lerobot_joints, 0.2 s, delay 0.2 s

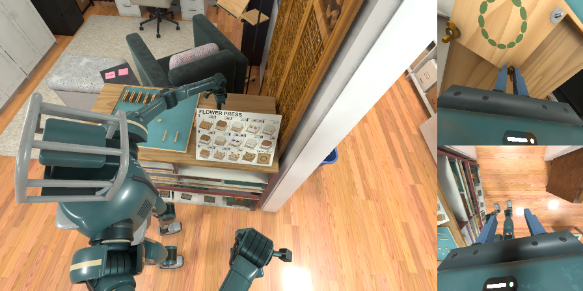R joints 133 51 -112 103 -62 96 49, 421 -245 1243, 0 0 -100, -1 -100 0, 58. L joints 51 56 -38 43 63 -87 -15, 475 602 932, 0 -1 -100, -10 99 -1, 13. Torso joints 496. Base. Camera 330 -289 1952, 9 51 -85, 99 -15 1
{"right_j1.pos": 132.8, "right_j2.pos": 50.6, "right_j3.pos": -112.2, "right_j4.pos": 102.8, "right_j5.pos": -62.0, "right_j6.pos": 95.9, "right_j7.pos": 49.1, "right_grip.pos": 53, "left_j1.pos": 50.9, "left_j2.pos": 55.7, "left_j3.pos": -38.1, "left_j4.pos": 43.4, "left_j5.pos": 63.2, "left_j6.pos": -86.8, "left_j7.pos": -15.3, "left_grip.pos": 12, "t1.pos": 496.1, "forward.pos": 0.0, "left.pos": 0.0, "turn_left.pos": 0.0}

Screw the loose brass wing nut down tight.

{"right_j1.pos": 132.8, "right_j2.pos": 50.6, "right_j3.pos": -112.1, "right_j4.pos": 102.8, "right_j5.pos": -62.0, "right_j6.pos": 96.0, "right_j7.pos": 49.1, "right_grip.pos": 53, "left_j1.pos": 52.3, "left_j2.pos": 57.4, "left_j3.pos": -43.5, "left_j4.pos": 44.4, "left_j5.pos": 67.3, "left_j6.pos": -85.2, "left_j7.pos": -63.3, "left_grip.pos": 12, "t1.pos": 495.8, "forward.pos": -0.2, "left.pos": -0.1, "turn_left.pos": 0.0}
